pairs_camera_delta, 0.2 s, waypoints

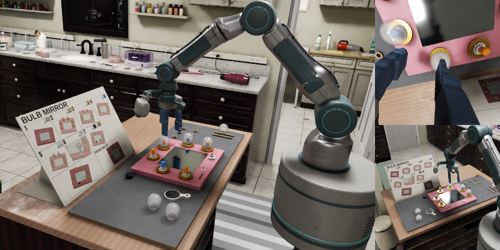R -88 29 1289, -7 93 37, -78 18 -59, 54. Base. Camera 609, 6 -93 -37

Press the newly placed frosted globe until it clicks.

position x=-1 y=+16 z=+5 rotation rx=+0.1 ry=+0.0 rz=-0.2 | base forward=+0 left=+0 turn_left=+0.0
